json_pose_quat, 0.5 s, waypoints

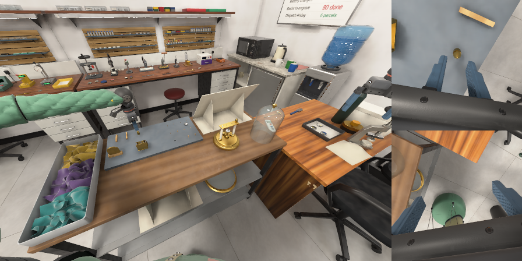R 617 -624 322, 1 0 -100, -40 -91 0, 110. L 747 423 80, 0 0 -100, 82 58 0, 32. Base. Head 4 41. Camera 144 4 603, 75 5 -66, 7 -100 0
{"right": {"position": [0.617, -0.624, 0.322], "rotation": [0.001, -0.978, 0.207, -0.003], "gripper": 0.110}, "left": {"position": [0.747, 0.423, 0.080], "rotation": [0.001, 0.459, 0.888, 0.000], "gripper": 0.032}, "base": [0.000, 0.000, 0.000], "head": [0.068, 0.715]}

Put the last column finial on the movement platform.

{"left": {"position": [0.748, 0.424, 0.031], "rotation": [0.001, 0.455, 0.890, 0.000]}}
